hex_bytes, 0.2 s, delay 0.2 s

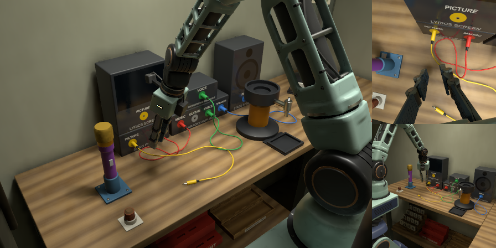R -89 561 808, -27 95 15, 46 -1 89, 29. Base. Camera 671, 0 53 85, 100 1 0

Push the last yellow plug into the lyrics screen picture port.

64A7687CE8DD7EC55DCAB800800800
